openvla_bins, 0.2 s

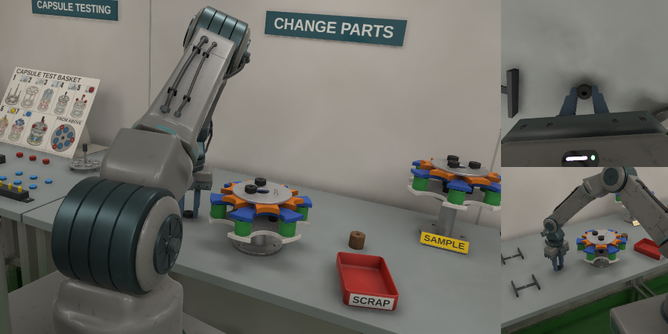R -161 116 1109, -9 95 31, 100 9 2, 25. Base. Camera 476, 8 -95 -30

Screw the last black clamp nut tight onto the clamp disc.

128 128 128 128 128 128 0 128 128 128
